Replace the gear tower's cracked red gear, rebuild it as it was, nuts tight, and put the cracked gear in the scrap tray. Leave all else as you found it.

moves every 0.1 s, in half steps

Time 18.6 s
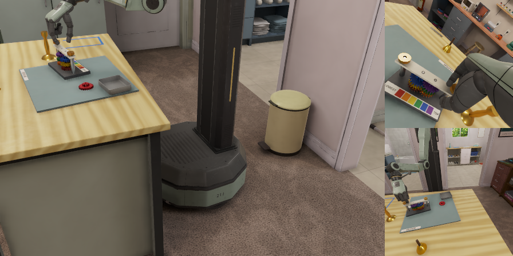C531 R356632657504600495421500439017t519530649i520579649m508552589r486548579e459591675

R462502489i500497500
R466502513i499503501
R480498519i499504501
Ri499504500
R501498504
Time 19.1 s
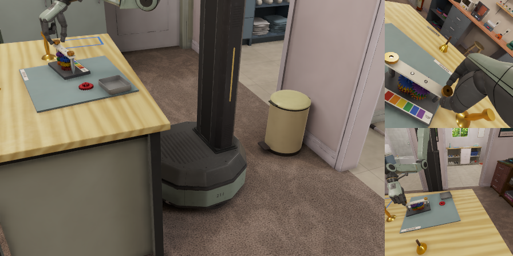C531 R350632659504600494421500439018t519530649i520581650m508552589r486548579e453588676

hold
hold
hold
Rt500503500i500498500
Rt500506500i500496500
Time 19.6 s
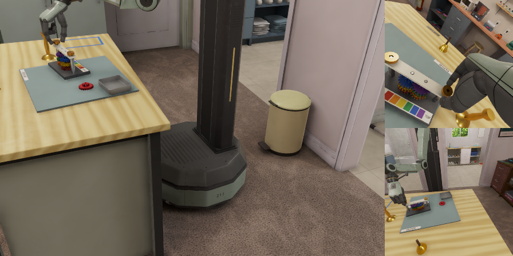C531 R350632659504600495421500439017t519531649i520581650m508552589r486548579e453589676

hold
Rt500505500i500495500
Rt501503499i501497499
Rt501508498i501491498m500500497r500501498
Rt501514496i502486496m500500496r500500496
Rt501515496i502485496
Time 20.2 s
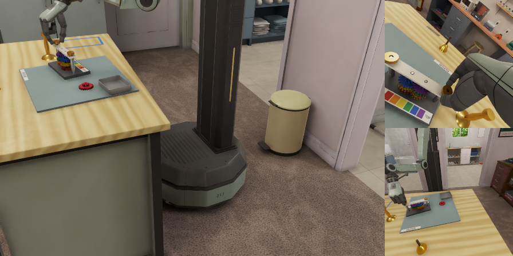C531 R350632659504600495421500439012t519535649i520579650m508552587r486548578e453589676

Rt501516496m500500496r500500496
Ri502485496m500500496r500500497
Rm500500496r500500497
Rm500500496r500501497
hold
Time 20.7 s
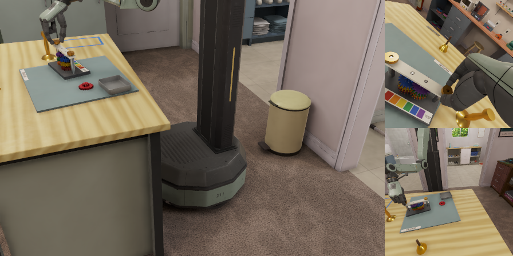C531 R350632659504600495421500439011t519536649i520579650m508553581r486548572e453589676

Rm500500496r500501497
R500496500500498500500
R500494500500492500500m500501497r500501497
R500494500500480500500
R500496498500470500500
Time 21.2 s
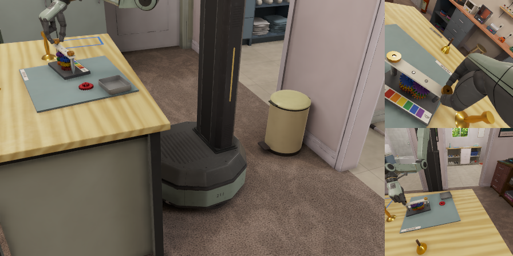C531 R350631659504600495424500435011t519536649i520579650m508553577r486550569e451588676

R500498498500464500500m500501499r500502499
R498496500500466500500
hold
R500498500500496498500
hold
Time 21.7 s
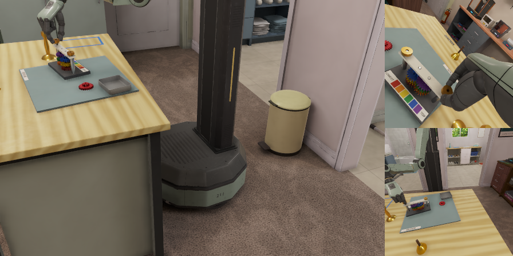C531 R350631659506600496442500419012t519536649i520579650m508554576r486552567e445585678

hold
R500490500t502514496i502486496
R500480500500502500500t502512497i502488497
R493476498500512500500i502489497
R488480493500524500500t501510497
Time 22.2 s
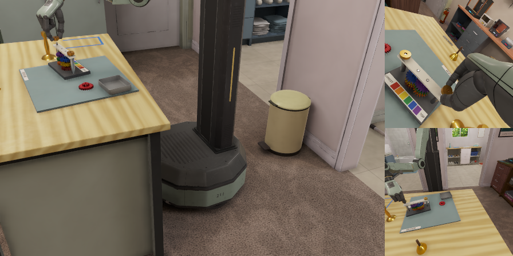C531 R349627658506600496439500421012t520535649i521579650m508554576r486552567e445585677

R480488486500532500500i501490497
R475498484500536500500i501490498
R473506482500538502500t500510498i501491498
R473510484500536502500t500509498
R473514484500536502500
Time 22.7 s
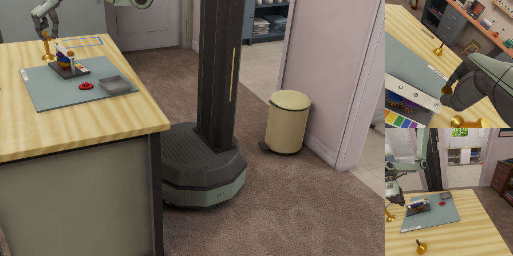C531 R342627654504600494416500446012t520535649i520579650m508554576r486552567e447586674

R474516486500536502500
R478520485500536500500
R480522485500538500500
R480524486500538502500
R483526488500536502500
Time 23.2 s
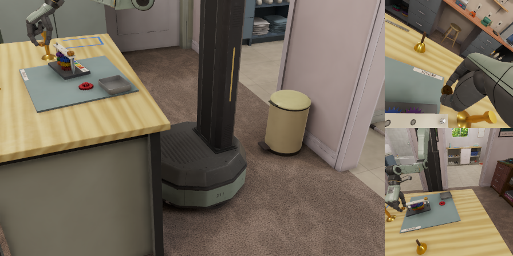C531 R336633650502600493402500479012t519535649i520579650m508554576r486552567e448587670

R485528489500536502500
R485528491500536502500
R487530491502536500500
R488530493502536500500
R490532492500536502500
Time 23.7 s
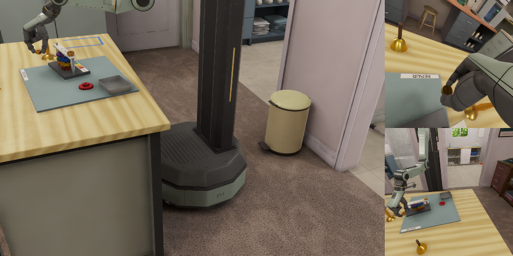C531 R331641648500600493401501513012t519535649i520579650m508554576r486552567e447586665

R490532494500536502500
R493532496500538500500
R495532495500538500500
R497532497502536501500
R497530497502534501500
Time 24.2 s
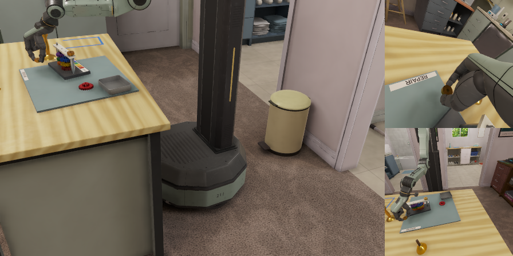C531 R329650647497600494412500547012t519535649i520579650m508554576r486552567e443583660

R500528498500530500500
R500522500500524500500
R500522500
R500518498
R502510500500500500500
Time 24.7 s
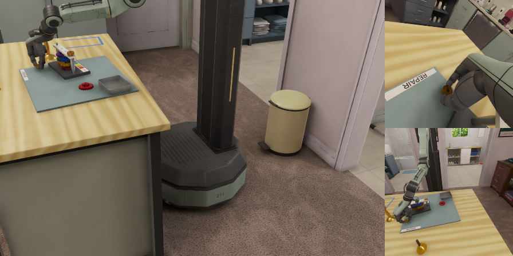C531 R329657646496600495421500561012t519535649i520579650m508554576r486552567e439580657

hold
hold
R500500500t500504499i500495499
Rt499500500i500499500
Rt500499500i500501500
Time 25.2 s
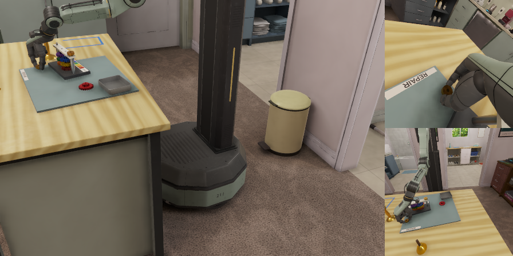C531 R329657646496600495421500561013t519534649i520579650m508554576r486552567e439580657

R500496500
R500484500t501499500i500501500
R500470500500498500500i500501500
R504458499500486500500t500497500i499503500
R511450495500472500500t500497500i500502500m500499506r500498505
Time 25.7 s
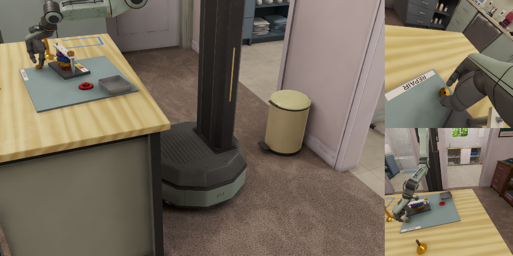C531 R329653646496600495420500560016t520533649i520581650m508554576r486552567e442582658

R520448491500466500500m500498509r500497508
R528450489500464500500m500499510r500497508
R535454485500462498500m500498505r500499506
R539458482500462498500m500499504r500499505
R543464481500464500500m500500503
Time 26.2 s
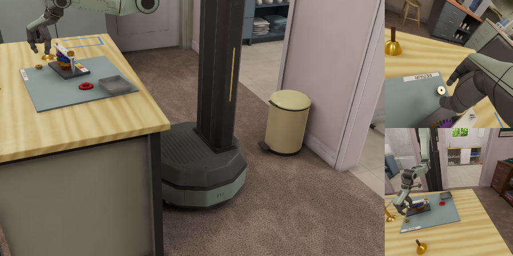C531 R338638643498600494404500526018t519530649i520583650m508551586r486549577e453588662

R544468479498464500500r500500502
R548470478498462499500m499501502
R548470478500462498500
R548474479500462498500
R550478477500462498500m500500501
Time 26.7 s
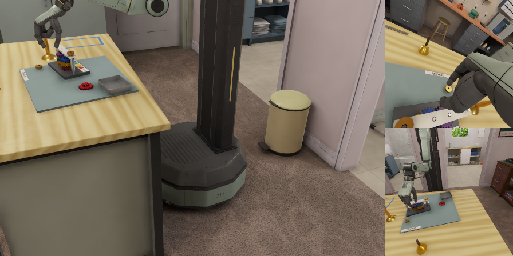C531 R351629637500600494400499491018t519530649i520583650m508552589r486548579e463592665

R552480477500464498500
R552482477500464498500
R551484475500462498500
R551490475499462496500
R552494477499464496500
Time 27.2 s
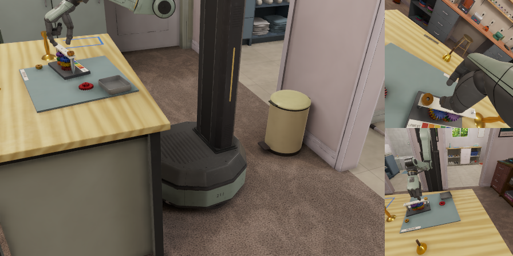C531 R366624630502600495410500456018t519530649i520583650m508552590r486549579e470594667

R548500478498468499500
R533508483498476499500
R516512492500484498500
R506510499
hold
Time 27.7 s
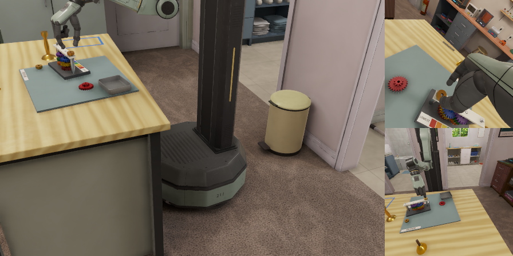C531 R373625626504600495421500439018t519530649i520583650m508552590r486549579e473594668

R500502500
hold
R501500498
R506506492
R511514487
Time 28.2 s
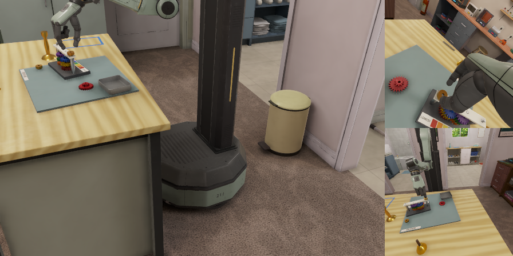C531 R374626626504600495420500440018t519530649i520583650m508552590r486549579e473595668

R515520484
R515524484
R508524490
R500524494
R482514486
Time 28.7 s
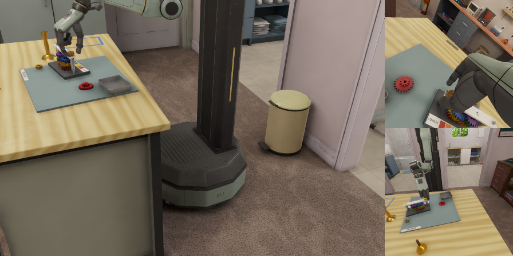C531 R376633622504600495420500440018t519530649i520583650m508552590r486549579e476595668

R468504479
R476500496
R490500519
R490498533
R480498536t494500500
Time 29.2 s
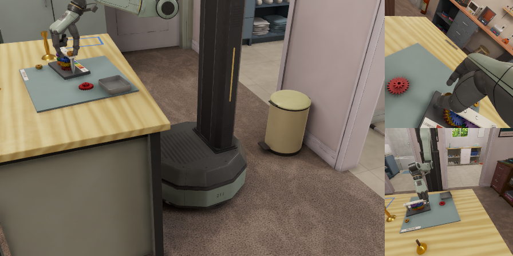C531 R372633623505600495420500440021t526528649i520583650m508552590r486549579e472594667

R468498527t491503499
R469500518t490507499
R510500531t493511498
R554500544t498509498
R551498522t502502500
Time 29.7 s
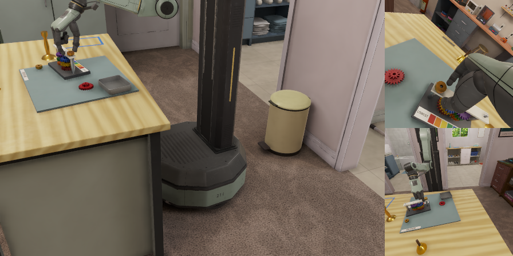C531 R373633632504600494420500440017t515532648i520583650m508552590r486549579e475595669

R520498489t504499501
R513502468t504497501i501493499
R522502464i501490498
R533500475i502488498
R531498484i502487498
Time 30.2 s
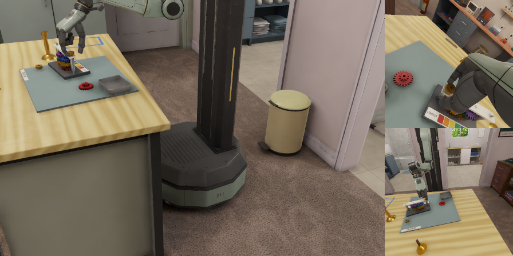C531 R378633626504600495420500440022t519530649i519589651m508552590r486549579e480596669

R488500470i502487498
R443500455i501490499
R449502476i499501501
R478502512i499505501
R489498532i499506501
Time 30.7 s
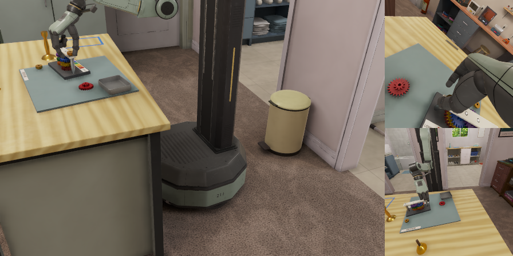C531 R372633621505600495420501440019t525528649i521579650m508552590r486549579e472594667

R482496535t493503499
R468498527t491505499
R468500519t491508498
R510500531t494512498
R556500543t499509499
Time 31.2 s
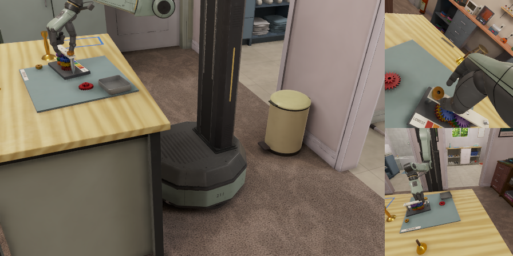C531 R369633629504600494420500440018t516530648i520582650m508552590r486549579e471594668

R553498522t502501500
R522498488t504498501
R513502468t503497501i501493499
R522502464i502490498
R533502475i502488498
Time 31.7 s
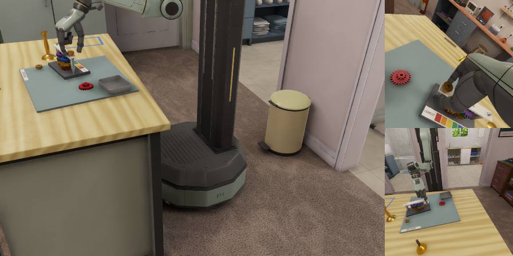C531 R376633628504600494420500440021t519530649i519590651m508552590r486549579e478595669

R529500484i502488498
R486500470i501488498
R443500455i500491499
R451502477i499501501
R480500511i499505501
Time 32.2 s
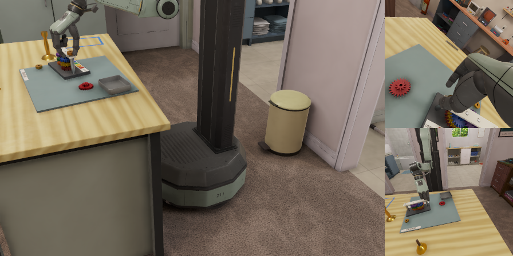C531 R372633620505600495420501439018t522528649i521577649m508552590r486549579e472594667

R489496532
R480498536t494502499
R468498527t492504498
R462500514t491508498
R474500504t494512498
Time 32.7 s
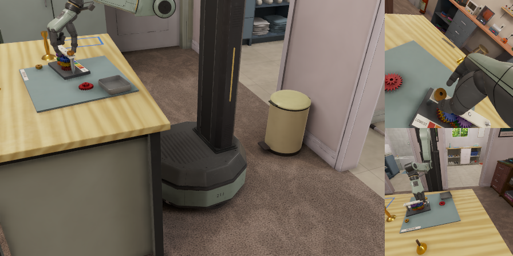C531 R368633627504600494420500440026t519522649i520582650m508552590r486549579e469594667

Rt499511498
Rt501507499
hold
R505500505t503502500
R535500526t504500500
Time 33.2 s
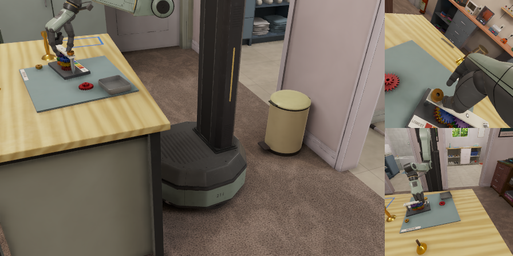C531 R366633627504600494420500439013t515535647i520582650m508552590r486549579e468594667

R565500543t505498501
R551500522t503496501
R519500487t501496501
R513502468i501493499
R522502465i502490499
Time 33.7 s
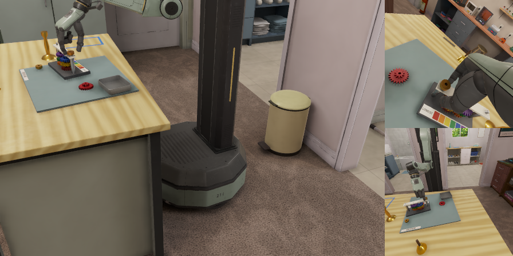C531 R375633630503600494420499440021t519531648i519590651m508552590r486549579e477595669

R535500475t500499500i502489498
R531500484i502487498
R486500470i501487498
R441500455i500492499
R449502476i499501500
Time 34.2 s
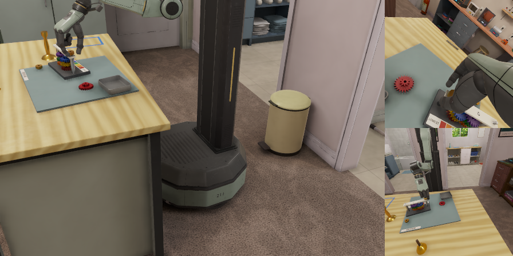C531 R374633621504600495420500439015t519530648i521577649m508552590r486549579e474595667

R480502511i499505501
R490498533i499506501
R483498537t494502500
R468498527t491504499
R468500519t491507499
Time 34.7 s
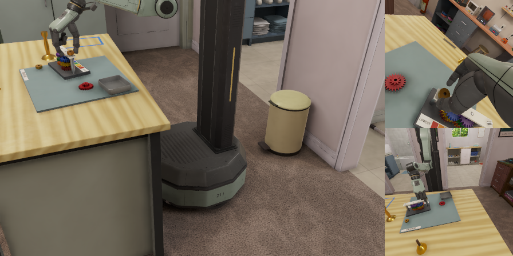C531 R370633626504600494420500440026t522522650i520582650m508552590r486549579e470594667

R510500531t494511498
R556500543t498510499
R551498522t502502500
R520498489t503498500
R513502470i501493499
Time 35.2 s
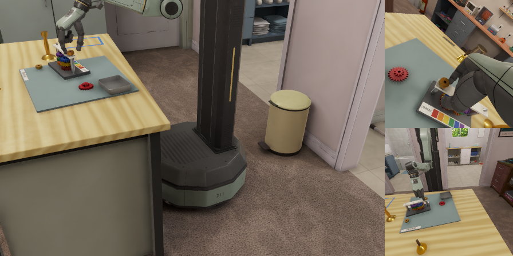C531 R375633632503600494420499440020t518532648i519590651m508552590r486549579e477595669

R522502465t502498500i502490499
R533500475i502488499
R531498484i502487498
R488500470i501487498
R443502455i500491498
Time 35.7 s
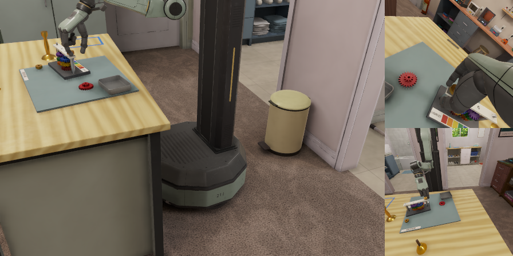C531 R379633624504600495420500440016t519530648i521579649m508552590r486549579e478595668

R449502476i499501500
R480500511i499505501
R489496532i499506501
R480498536t494502500
R468498527t491504499
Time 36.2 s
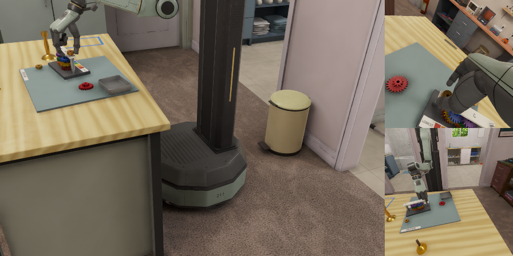C531 R372633624504600495420500440022t526526649i520581650m508552590r486549579e471594667

R468500520t491508499
R510500532t494512498
R556500543t498510499
R551498522t502501500
R520498489t503498500
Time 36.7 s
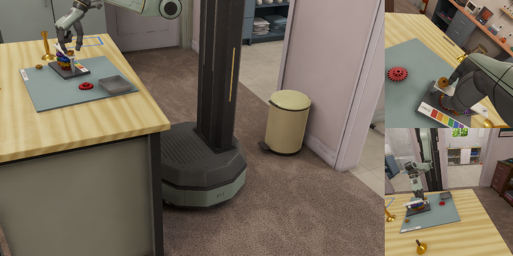C531 R374633633504600494420499440017t516533648i519586650m508552590r486549579e477595670

R513502468i501493499
R522502464t502498500i502490499
R535500475i502488499
R531500484i502487498
R486500470i501487498
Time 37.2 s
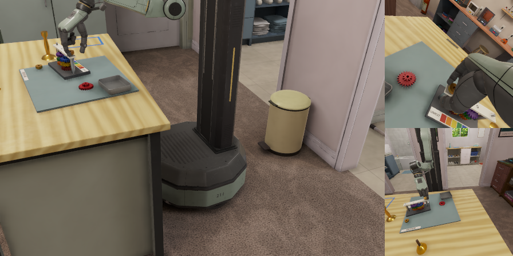C531 R380633626504600495420500440019t520530648i521584650m508552590r486549579e481596669

R441500455i500491498
R449500476i499501500
R480502511i499505501
R489498532t497502500
R482498535t493503500
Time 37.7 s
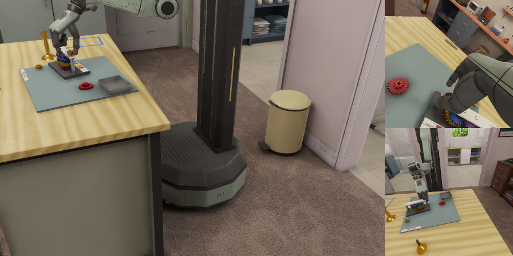C531 R372633623505600495420500440020t526527649i520581650m508552590r486549579e472594667

R468500527t491504499i500502500
R462500514t491508499
R474500504t494511498
Rt499511498
hold
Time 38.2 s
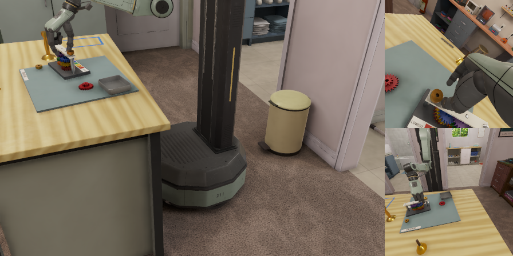C531 R366633627504600494420500440017t515532648i520582650m508552590r486549579e467593667

Rt502504499
Rt503501500
Rt504500501
R520500514t505499501
R555500540t505499501
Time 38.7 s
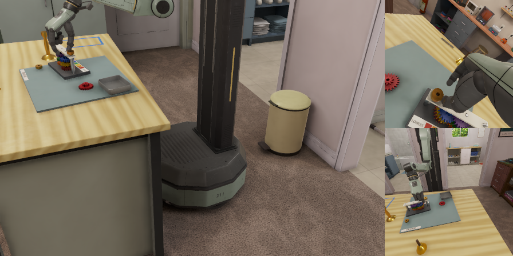C531 R367633628504600495420500439014t516534648i520582650m508552590r486549579e469594668

R561500536t505497501
R530498505t501497500
R513502478t499497500
R516502465i501491499
R530500470i501489499
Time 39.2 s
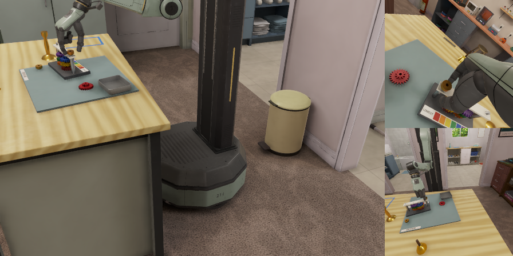C531 R375632630504600494420499440022t520530648i519590651m508552590r486549579e478595669

R537500482i502488499
R509500479i502486498
R459500461i502486498
R441500463i500495499
R467502494i499503501
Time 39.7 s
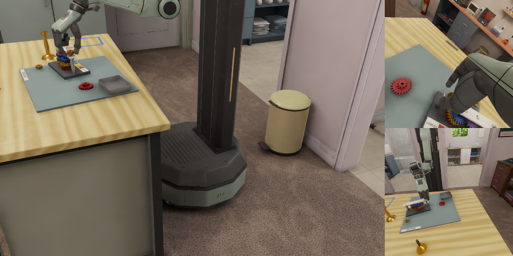C531 R373633621504600495420500439017t520528649i521576649m508552590r486549579e473594667

R487500524i499506501
R487496536t496504500
R473498532t493504499
R462500520t492506499
R487500522t493510498
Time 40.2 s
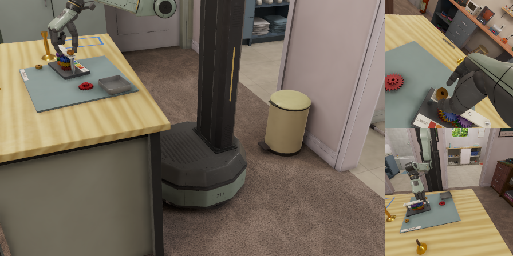C531 R368632627504600494420500440025t519523649i520582650m508552590r486549579e469594667

R539500542t497512498
R559498537t501504499
R534496504t503499500
R515500478t503497501
R516502465t502497501i501492499
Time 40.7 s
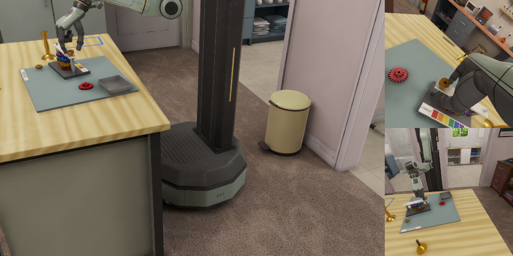C531 R375632631503600494420499440021t519531648i519590651m508552590r486549579e477595669

R529502468i502490499
R538500480i502488498
R511500479i502487498
R459500461i501487498
R441500463i500496500
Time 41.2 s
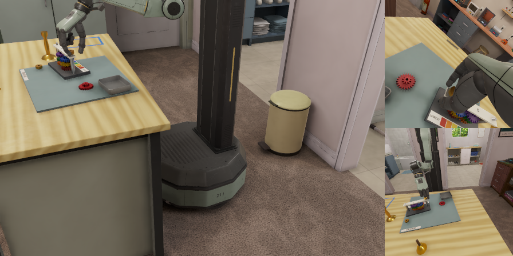C531 R376632622504600494420500440016t519530649i521578649m508552590r486549579e476595668

R468502496i499503501
R489500523i499505501
R486498534t495504499
R475500531t493504499i499503500
R464500520t493508499
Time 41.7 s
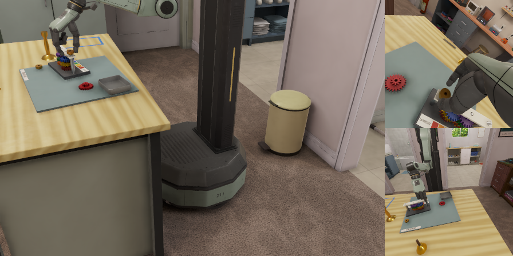C531 R370632626504600494420500440024t519524649i520581650m508552590r486549579e471594667

R489500521t497509499
R543500541t501508499
R561498536t502502500
R534498506t503498500
R513502478
